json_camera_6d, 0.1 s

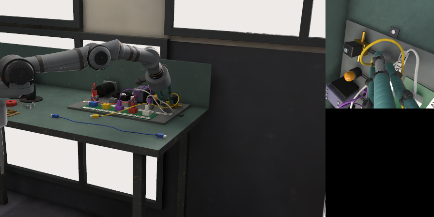R 18 -27 1830, 23 60 77, 60 54 -60, 27. Base. Camera 555, 3 -96 -29
{"arm": {"position": [0.018, -0.027, 1.830], "rotation": [0.770, -0.593, 0.237, 0.597, 0.538, -0.595], "gripper": 0.027}, "base": [0.000, 0.000, 0.000]}

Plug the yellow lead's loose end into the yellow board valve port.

{"arm": {"position": [0.017, -0.027, 1.829], "rotation": [0.770, -0.592, 0.237, 0.597, 0.538, -0.595], "gripper": 0.027}, "base": [0.000, 0.000, 0.000]}
